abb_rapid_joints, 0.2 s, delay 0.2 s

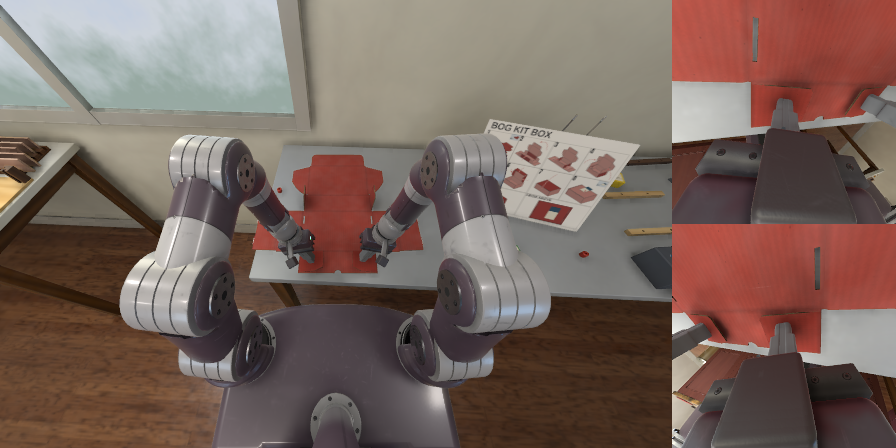R joints -5 15 44 107 53 25 -45, 338 -90 22, -7 34 -94, -1 -94 -34, 0. L joints -6 14 46 107 53 25 -45, 334 83 21, -7 -33 -94, 0 -94 34, 0. Torso joints 708. Base. Head 0 57. Camera 9 0 721, 55 0 -84, 0 -100 0
T_ROB_R: MoveAbsJ [-4.7,15.2,43.9,107.0,52.6,25.5,-45.4], vmax, fine, tool0;
T_ROB_R: g_MoveTo 0.0;
T_ROB_L: MoveAbsJ [-6.2,13.9,45.7,106.5,53.0,25.2,-45.3], vmax, fine, tool0;
T_ROB_L: g_MoveTo 0.0;
Set_torso [708.1];
Set_base [0.0,0.0,0.0];
Set_head [0.1,57.0];

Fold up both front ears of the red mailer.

T_ROB_R: MoveAbsJ [-4.1,13.5,38.8,111.2,45.9,27.0,-38.9], vmax, fine, tool0;
T_ROB_L: MoveAbsJ [-5.6,12.5,40.8,110.6,46.6,26.5,-39.1], vmax, fine, tool0;
Set_torso [707.3];
Set_base [-0.1,0.1,0.0];
